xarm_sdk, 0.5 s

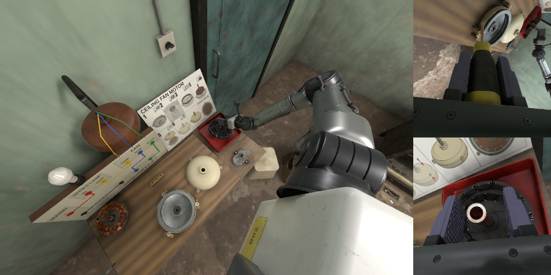R 366 -514 915, 83 -7 -55, -28 -91 -32, 50. L 375 383 1064, 9 -70 -71, 24 -67 70, 29. Base. Camera 193 -52 1674, 23 -37 -90, -85 -53 0
right.set_servo_cartesian([365.5, -514.5, 914.7, -149.9, -50.7, -41.3])
right.set_gripper_position(449)
left.set_servo_cartesian([374.5, 382.7, 1064.1, 135.3, 6.1, 13.3])
left.set_gripper_position(261)
base.move(0.0, 0.0, 0.0)

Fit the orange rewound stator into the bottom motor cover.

right.set_servo_cartesian([327.6, -507.2, 973.8, -150.3, -51.2, -39.6])
left.set_servo_cartesian([374.5, 382.5, 1064.6, 135.2, 6.1, 13.3])
left.set_gripper_position(0)
